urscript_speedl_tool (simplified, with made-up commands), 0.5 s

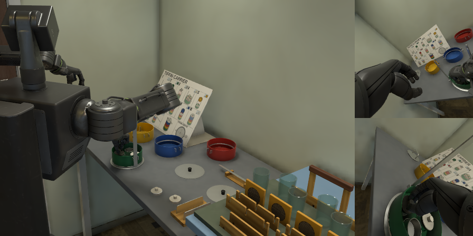R -241 765 1491, 2 99 10, 15 -11 98, 8, tips 13 28 104, 20 48 106, 6 49 106, -8 35 51, -18 33 46. L -393 480 1465, 11 98 17, -52 20 -83, 19, tips 13 -23 104, 20 -55 106, 6 -55 105, -8 -34 55, -18 -33 50. Base. Camera 820, 1 38 93, 100 -2 0

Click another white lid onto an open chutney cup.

right: speedl(in_tool([0.000, 0.000, 0.000, 0.00, 0.00, 0.00]), a=5)
right: rq_move(207)
right: set_thumb([0.001, -0.018, 0.003])
right: set_index([0.000, 0.010, 0.002])
right: set_middle([0.000, 0.010, 0.002])
right: set_ring([0.000, 0.000, 0.000])
right: set_little([0.000, 0.000, 0.000])
left: speedl(in_tool([0.000, 0.000, 0.000, 0.00, 0.00, 0.00]), a=5)
left: rq_move(195)
left: set_thumb([0.000, 0.000, 0.000])
left: set_index([0.000, 0.000, 0.000])
left: set_middle([0.000, 0.000, 0.000])
left: set_ring([0.000, 0.000, 0.000])
left: set_little([0.000, 0.000, 0.000])
set_base([0.000, 0.000, 0.000])
